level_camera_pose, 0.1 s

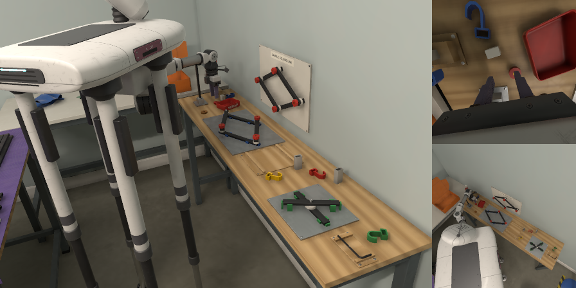R -67 676 1880, 2 100 0, 44 -1 -90, 43. Base. Camera 723, -4 47 88, 100 9 0
R483669720502600500544499410043 B500500500

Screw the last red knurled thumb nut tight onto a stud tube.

R484669718503600500519499402043
